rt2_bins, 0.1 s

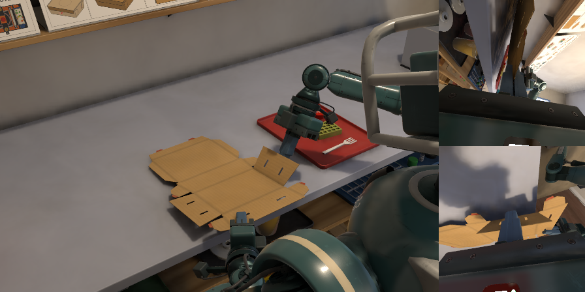R 516 -152 65, -10 49 -86, -99 1 12, 0. L 419 42 45, 82 -57 -7, 9 1 100, 1. Base. Camera -258 570 789, 69 -48 -55, -57 -82 0

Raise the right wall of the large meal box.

0 128 138 131 128 128 128 255 128 128 128 128 128 128 254 128 128 128
